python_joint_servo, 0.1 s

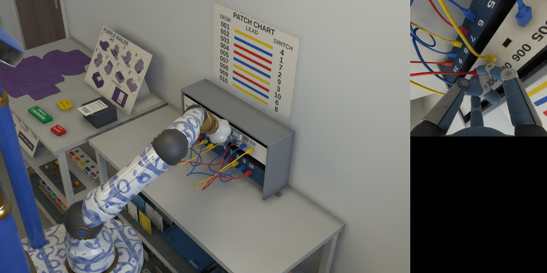R joints 28 46 66 99 88 -44 -110, 683 149 198, 69 6 -72, 71 14 69, 19, tips 0 28 102, 11 -2 141, -12 -1 142. Torso joints 500. Base. Camera -183 -1025 1291, 43 68 -59, 85 -53 0
arm.servo_j([0.489, 0.804, 1.153, 1.721, 1.540, -0.764, -1.926])
arm.gripper.move(0.019)
arm.move_thumb(0.000, 0.028, 0.102)
arm.move_index(0.011, -0.002, 0.141)
arm.move_middle(-0.012, -0.001, 0.142)
torso.move(0.500)
base.move(0.000, 0.000, 0.000)

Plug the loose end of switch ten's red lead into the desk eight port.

arm.servo_j([0.474, 0.816, 1.126, 1.718, 1.467, -0.738, -1.868])
arm.gripper.move(0.004)
arm.move_index(-0.006, -0.001, 0.133)
arm.move_middle(0.005, 0.001, 0.134)
